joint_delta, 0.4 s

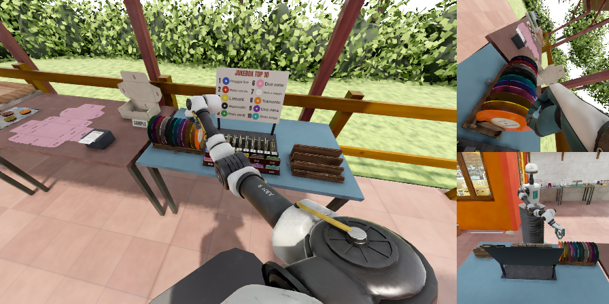R joints 60 5 53 18 -61 -51, 757 -264 214, 38 -24 -89, 76 63 15, 0, tips 16 38 122, 17 52 123, 6 43 72, -10 40 64, -21 39 58. Torso joints 355. Base. Head -32 43. Camera 79 -47 680, 60 -38 -70, -52 -85 2

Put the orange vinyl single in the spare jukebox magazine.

R500501486511510485502t499497502i499508503m500500503r500500503l500500502 B500500500
